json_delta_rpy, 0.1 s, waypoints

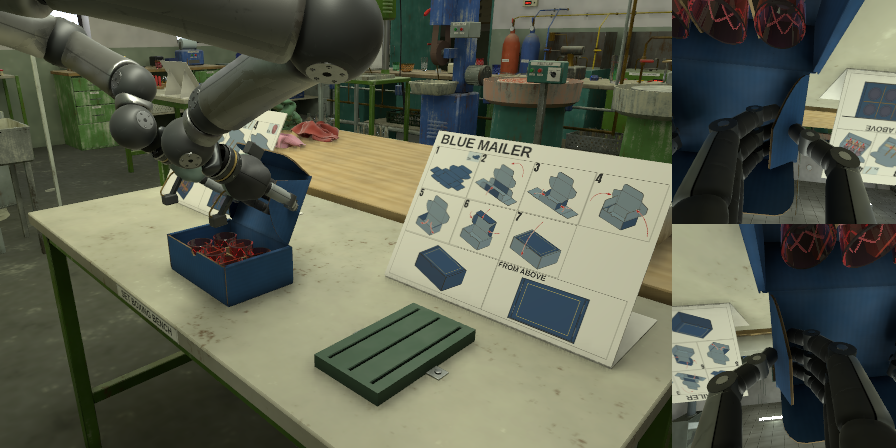R 549 -90 934, 81 6 -59, -6 100 2, 10, tips 0 -16 144, 23 12 146, 0 11 146, -23 12 146. L 548 68 935, 80 -6 -59, 5 100 -3, 9, tips 0 14 143, 23 -13 146, 0 -13 146, -23 -13 146. Base. Camera -26 -822 1220, 65 68 -33, 72 -69 -1

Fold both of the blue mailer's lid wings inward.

{"right": {"position": {"x": 0.7, "y": 1.3, "z": -1.3}, "rotation": {"roll": 0.1, "pitch": 0.4, "yaw": 0.3}, "grip": 0.14, "thumb": {"thumb_x": 0.0, "thumb_y": -3.3, "thumb_z": 1.4}, "index": {"index_x": 0.0, "index_y": 4.7, "index_z": 0.1}, "middle": {"middle_x": 0.0, "middle_y": 4.7, "middle_z": 0.8}, "ring": {"ring_x": 0.0, "ring_y": 4.5, "ring_z": 0.5}}, "left": {"position": {"x": 1.1, "y": -0.6, "z": -0.9}, "rotation": {"roll": -0.2, "pitch": 0.4, "yaw": 0.2}, "grip": 0.10, "thumb": {"thumb_x": 0.0, "thumb_y": 2.0, "thumb_z": 1.3}, "index": {"index_x": 0.0, "index_y": -1.5, "index_z": 1.0}, "middle": {"middle_x": 0.0, "middle_y": -1.6, "middle_z": 0.8}, "ring": {"ring_x": 0.0, "ring_y": -1.4, "ring_z": 0.7}}, "base": {"forward": -0.3, "left": -0.5, "turn_left": 0.0}}
